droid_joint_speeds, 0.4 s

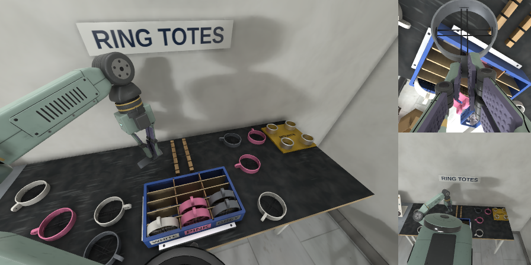R joints -72 107 69 111 53 102 -80, 593 57 195, -15 -14 -98, 55 -84 4, 7. Torso joints 607. Base. Head -13 40. Camera 239 -19 546, 75 -17 -64, -22 -97 0

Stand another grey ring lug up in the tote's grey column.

[0.61, -0.03, 0.11, -0.17, -0.67, 0.20, 0.02, 1.00, 0.000, 0.000, 0.000, 0.000, 0.00, 0.00]
